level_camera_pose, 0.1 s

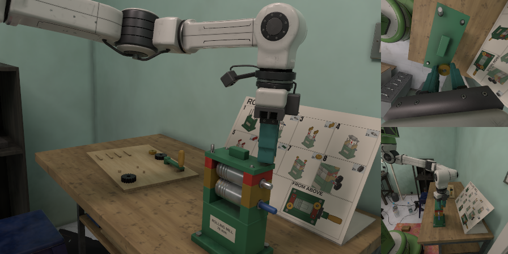R 151 175 564, 0 100 0, 35 0 94, 29. Base. Camera 393, 1 23 97, 100 -4 0
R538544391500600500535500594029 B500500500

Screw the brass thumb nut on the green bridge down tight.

R538544391500600500570500572000
